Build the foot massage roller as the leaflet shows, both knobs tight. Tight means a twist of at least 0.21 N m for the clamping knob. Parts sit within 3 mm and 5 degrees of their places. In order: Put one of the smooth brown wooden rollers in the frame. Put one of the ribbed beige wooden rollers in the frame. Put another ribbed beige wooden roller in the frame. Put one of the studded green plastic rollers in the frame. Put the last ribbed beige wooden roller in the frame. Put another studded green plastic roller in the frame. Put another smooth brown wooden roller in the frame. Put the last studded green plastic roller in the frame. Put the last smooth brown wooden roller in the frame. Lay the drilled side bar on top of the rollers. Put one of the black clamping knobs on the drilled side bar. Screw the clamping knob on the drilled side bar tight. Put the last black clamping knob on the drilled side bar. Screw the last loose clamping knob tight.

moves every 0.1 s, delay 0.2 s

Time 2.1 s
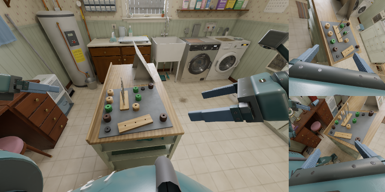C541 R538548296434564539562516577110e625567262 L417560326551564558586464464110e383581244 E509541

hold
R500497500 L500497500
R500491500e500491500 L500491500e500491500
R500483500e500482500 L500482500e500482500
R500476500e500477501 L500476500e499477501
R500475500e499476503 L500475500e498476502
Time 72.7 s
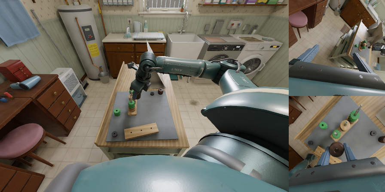C544 R492598350475596515550500586042e581552334 L374559244500564577589464530110e403579160 E468544

hold
hold
hold
hold
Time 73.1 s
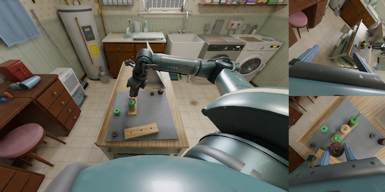C544 R490596352475596515551500586042e578552336 L374559244500564577589464530110e403579160 E468544

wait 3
R492501505
R484503510
R483507510
R488510508
R494512504
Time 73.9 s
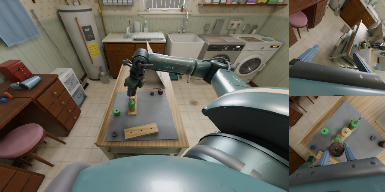C544 R485598355475596514551500586042e573554337 L374559244500564577589464530110e403579160 E468544

R498514501
R500515500
R500514500
R500511500
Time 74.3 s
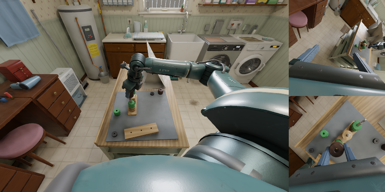C544 R483604356475596515551500586042e571556337 L374559244500564577589464530110e403579160 E468544

R500508500
R500505500
hold
hold
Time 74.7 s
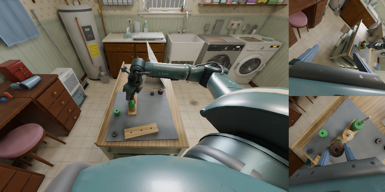C544 R483608356475596515551500586042e571558337 L374559244500564577589464530110e403579160 E468544

hold
R500508500
R500517500
R500520500
R500516500
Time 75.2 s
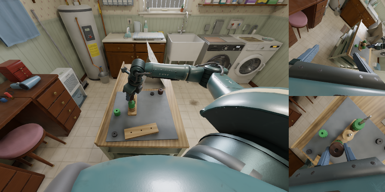C544 R483609356475596515551500586042e571558337 L374559244500564577589464530110e403579160 E468544

R500510500
R500505500500500500510e499498501
R500501500500500500508
hold
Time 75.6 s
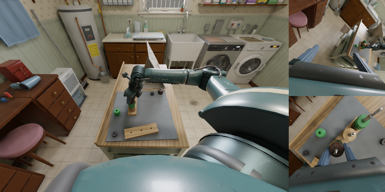C544 R483616356475596515551500586042e571560336 L374559244500564577589464530110e403579160 E468544

R500500500
hold
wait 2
R501490499
R502480499
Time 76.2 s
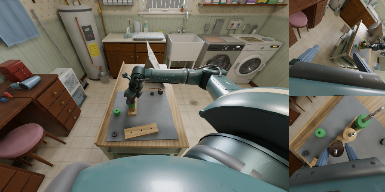C544 R483616356475596515551500586050e571560336 L374559244500564577589464530110e402579160 E468544

R497477502501503500500
R489482506501507500503
R480492512501512501500
R473502515501516502500
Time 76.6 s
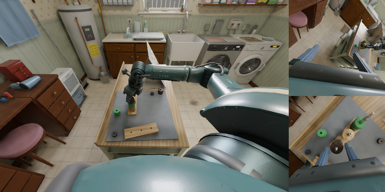C544 R483609356475595516553500585050e571557337 L374559244500564577589464530110e402579160 E468544

R470508511501518502500
R471510504502518502503
R474512491502518502500
R478513481502518502500
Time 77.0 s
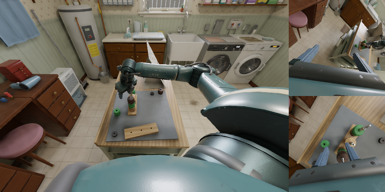C544 R472609361477595522570500572053e560559339 L374559244500564577589464530110e402579160 E468544

R482515475502518501500
R486518475502518501504
R490523480503517501500
R494528486502516501500
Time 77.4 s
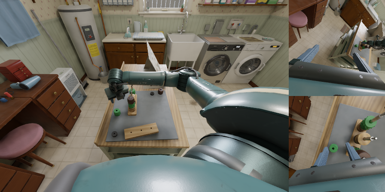C544 R463615355482594530586500550056e548564338 L374559244500564577589464530110e402579160 E468544

R498525492501513501500
R500519497501509501500
R500511499501505500500
R500504500
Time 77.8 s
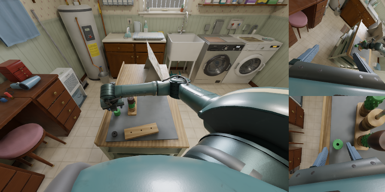C544 R460625348489592537596500529060e541571334 L374559244500564577589464530110e403579160 E468544

R500501500
hold
hold
hold
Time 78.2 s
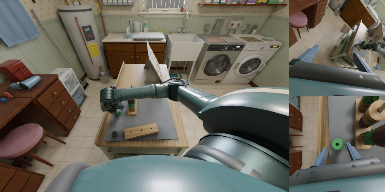C544 R460628348491592538597500525060e540573334 L374559244500564577589464530110e402579160 E468544

R500508502
R500516504
R500520504
R499519505500500500494
R499517504
